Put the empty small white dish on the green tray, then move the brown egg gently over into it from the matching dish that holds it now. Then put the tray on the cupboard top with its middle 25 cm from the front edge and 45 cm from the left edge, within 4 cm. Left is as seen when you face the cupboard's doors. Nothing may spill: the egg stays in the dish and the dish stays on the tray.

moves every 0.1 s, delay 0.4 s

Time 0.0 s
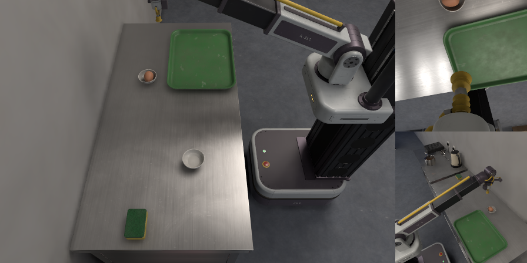C556 R459674495500600500500500600040e482634493

hold
R502504493
R505509482
R510516468
R513521458
R514525452
R515525450
R515525450
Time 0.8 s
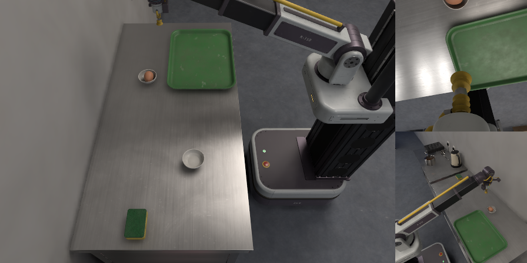C556 R461677488500600500500500600040e484637487

R516526449
R515526449
R515526450
R515525450
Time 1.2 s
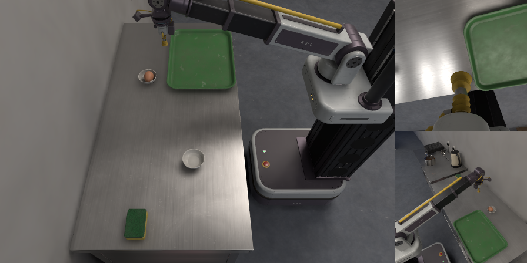C556 R467687468500600500500500600040e490646470

R515525449
R515526449
R515526451
R515526450
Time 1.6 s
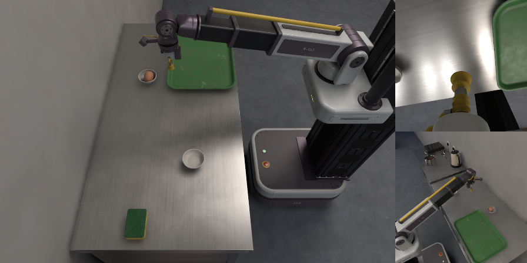C556 R473698447500600500500500600040e497656452

R515525450
R515525450
R515525450
R515527450
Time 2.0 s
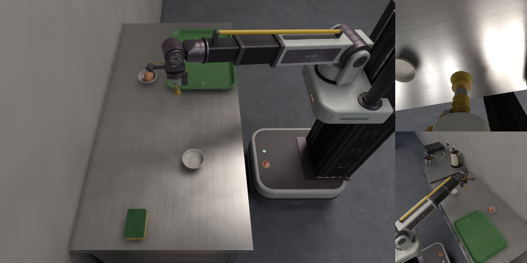C556 R479709427500600500500500600040e502665434

R514528451
R514531453
R513533456
R511533464
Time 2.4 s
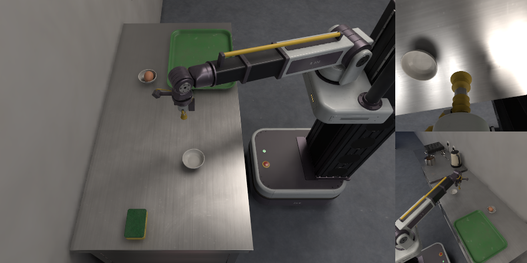C556 R485719406500600500500500600040e508674416

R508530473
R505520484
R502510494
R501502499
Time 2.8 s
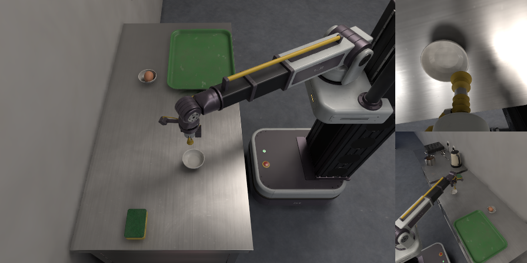C556 R490733388500600500500500600040e512685401

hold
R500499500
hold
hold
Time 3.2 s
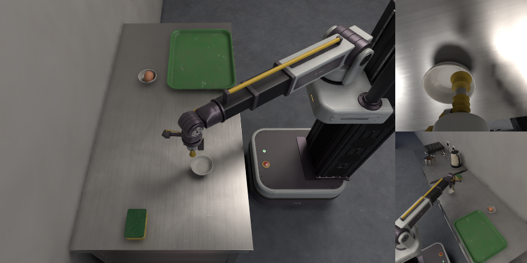C556 R492738384500600500500500600040e513690397

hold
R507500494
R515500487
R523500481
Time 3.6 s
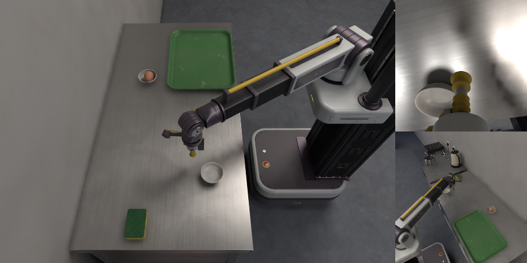C556 R492738384500600500500500600040e513690397

R526500479
R524500479
R519500483
R511500491
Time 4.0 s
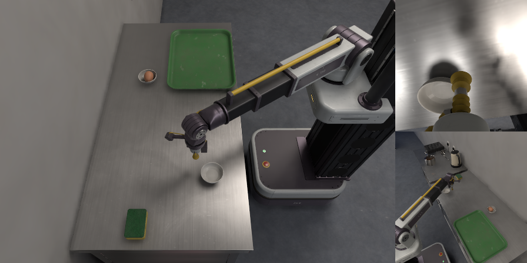C556 R497738380500600500500500600040e517690394

hold
hold
hold
R504499497
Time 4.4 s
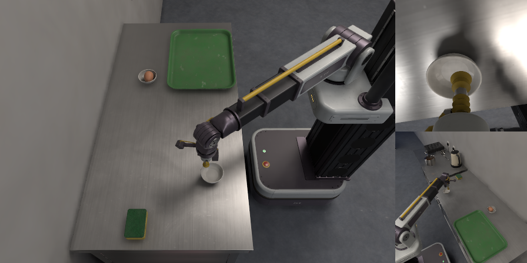C556 R505738373500600500500500600040e524690388

R509499494
R512500492
R511500493
R507500495
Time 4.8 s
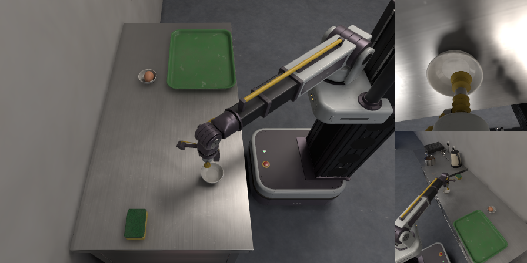C556 R505738372500600500500500600040e525690388

hold
hold
hold
R500513500500500500460
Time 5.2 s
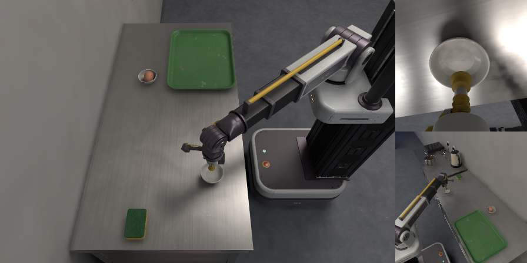C556 R509738370500600500500500600040e529690385

R500525500
R500530500
R500527500
R500520500
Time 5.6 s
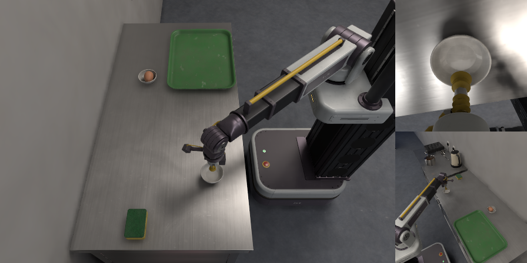C556 R510739369500600500500500600040e529691385

R500512500
R500505500
hold
hold
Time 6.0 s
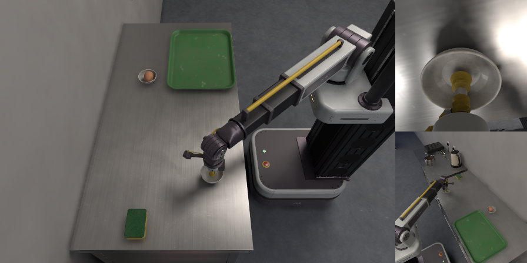C556 R509750369500600500500500600000e529701385

R500494501
R499484502
R499475506
R499473508
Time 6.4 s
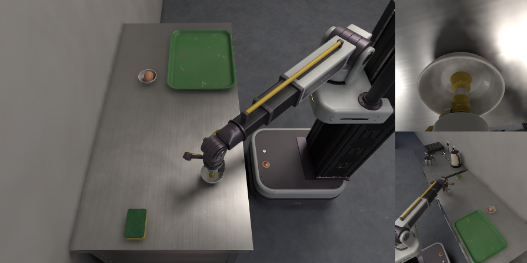C556 R509751369500600500500500600000e529701385

R499483506
hold
hold
R500500500
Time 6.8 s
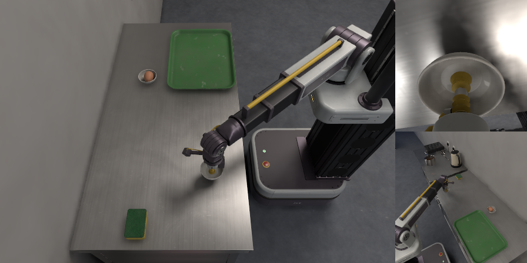C556 R509743371500600500500500600000e528694387

hold
R499497508
R496493521
R493490536
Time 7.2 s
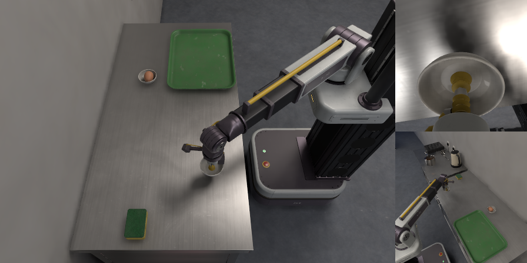C556 R509741372500600500500500600000e528693388

R491490548
R490492555
R489496557
R489498557
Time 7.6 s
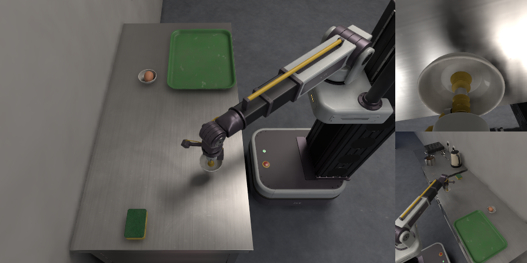C556 R507739379500600500500500600000e527691394

R489500557
R489500557
R489500557
R489499558
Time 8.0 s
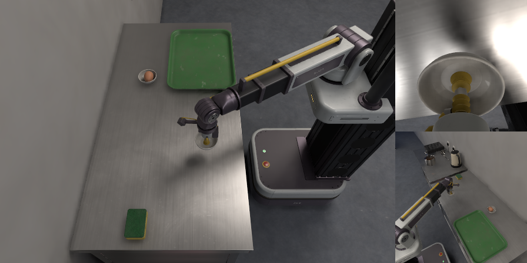C556 R503737402500600500500500600000e525689415

R490499558
R489500556
R489500557
R489500558
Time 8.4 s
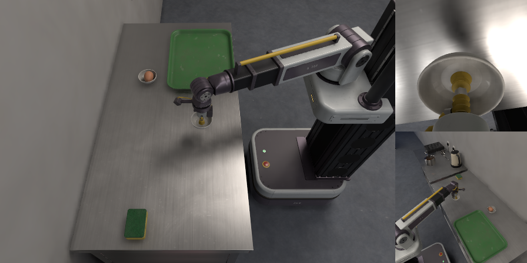C556 R499737426500600500500500600000e522689435

R490500557
R489500557
R489500557
R489499556
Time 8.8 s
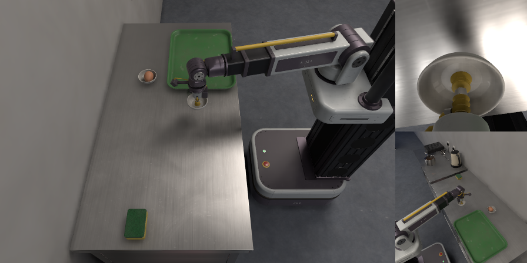C556 R494737449500600500500500600000e519689454

R489499557
R489500557
R489500557
R489500556
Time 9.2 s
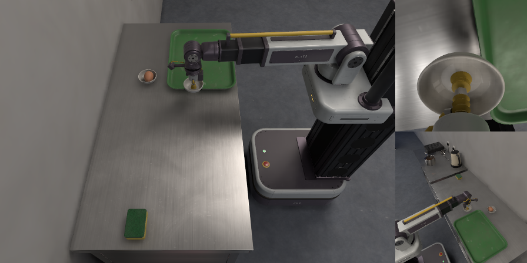C556 R490737473500600500500500600000e515689474

R489499557
R489500557
R489500557
R490506554
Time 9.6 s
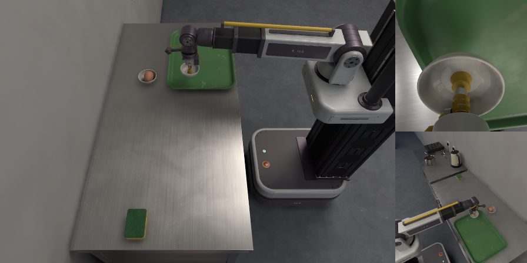C556 R486737496500600500500500600000e510689494

R491516550
R493524539
R495527523
R498523510
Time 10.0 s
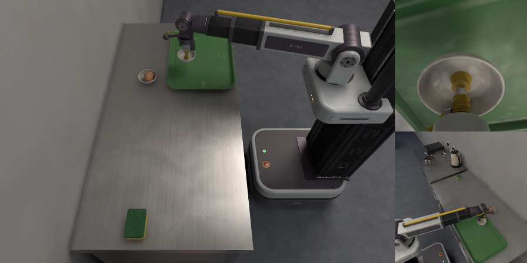C556 R481738519500600500500500600000e505690513

R499516503
R500509501
hold
hold
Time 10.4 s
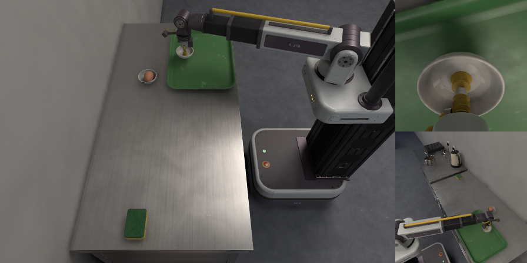C556 R479748531500600500500500600000e503699523

R500502500500500500530
hold
hold
hold
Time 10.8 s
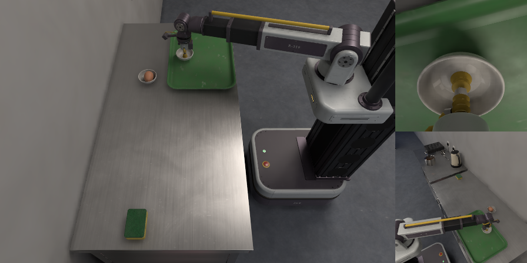C556 R479750531500600500500500600000e503700523

hold
hold
hold
hold
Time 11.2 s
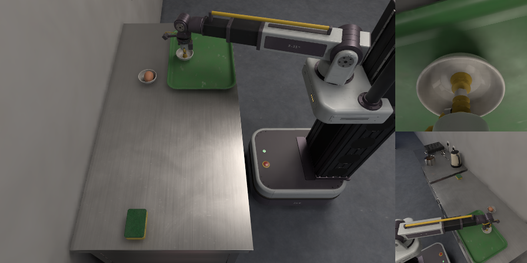C556 R479750531500600500500500600040e503701523

R500487499
R499473499
R495460495
R489454489
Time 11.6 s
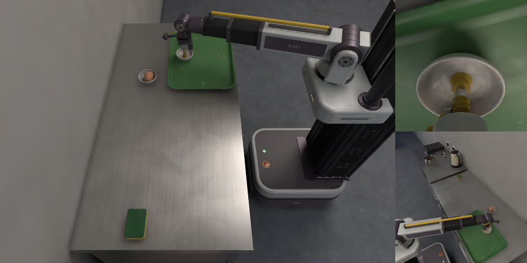C556 R479750531500600500500500600040e503701523

R478459479
R469471471
R461484464
R458494461
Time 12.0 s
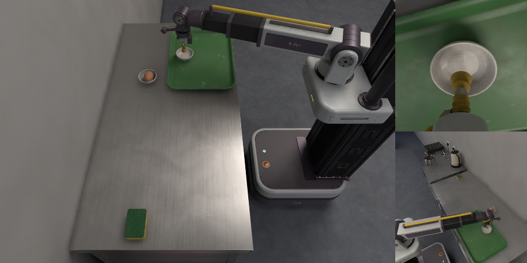C556 R477736529500600500500500600040e501688521

R457500460
R458502461
R459503461
R461505462
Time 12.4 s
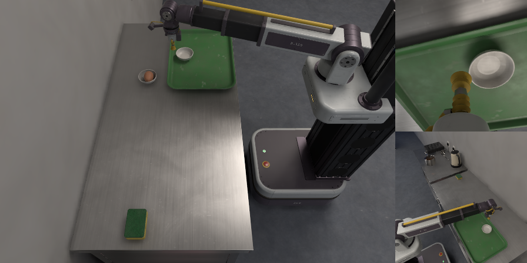C556 R462728515500600500500500600040e487681510

R466506468
R474506476
R486504486
hold
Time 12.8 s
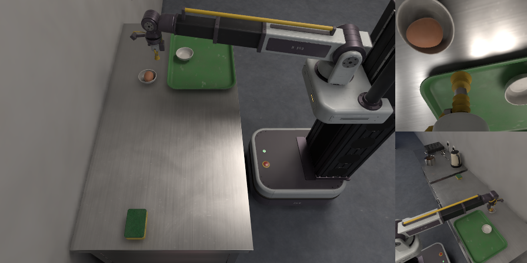C556 R446729499500600500500500600040e470682496

R500500500
hold
hold
R500509500500500500460
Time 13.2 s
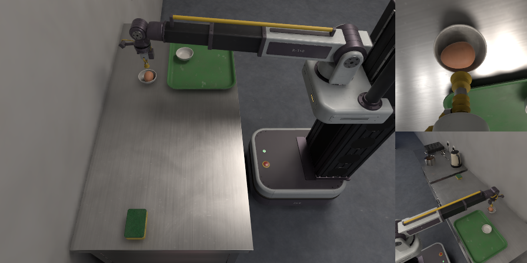C556 R439731493500600500500500600040e463684491

R500517499
R500521499
R500519500
R500514500
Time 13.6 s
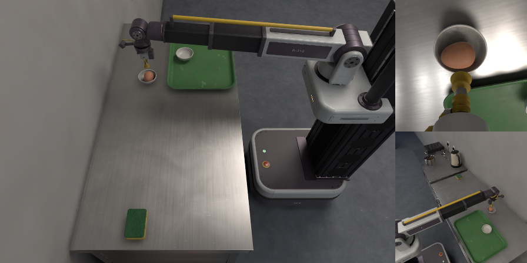C556 R439732493500600500500500600040e463685491

R500510500
R500506500
R500505500
R500503500
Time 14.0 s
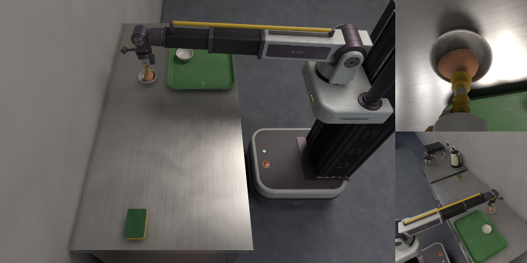C556 R439739493500600500500500600000e463691491

R500502500
hold
hold
R500497500
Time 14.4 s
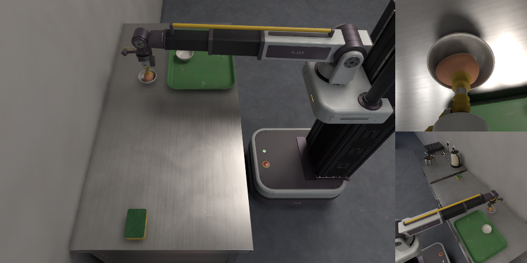C556 R439741493500600500500500600000e463693491

R500492500
R500485500
R500481500
R500479500
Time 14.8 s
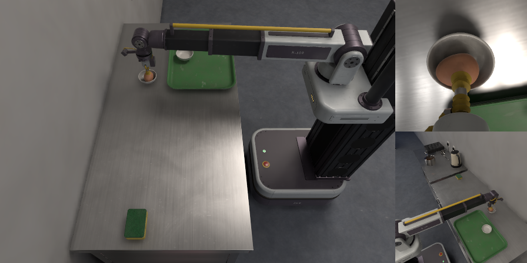C556 R438741493500600500500500600000e463693491

R500481500
R500488500
hold
hold
